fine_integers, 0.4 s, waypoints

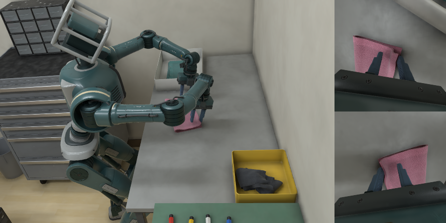R 474 -73 834, -25 -1 -97, -97 -5 25, 34. L 464 153 836, -25 -2 -97, 97 4 -25, 38. Base. Camera 280 -1268 1769, 4 81 -58, 98 -14 -12
47364,-7293,83395,21329,-20280,-2598,3423,46356,15257,83595,-20470,-21416,2776,3771,0,0,0

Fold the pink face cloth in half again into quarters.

48030,-7628,86893,22574,-19329,-2538,4823,47951,15108,87162,-19247,-22395,2470,4774,-1,3,0
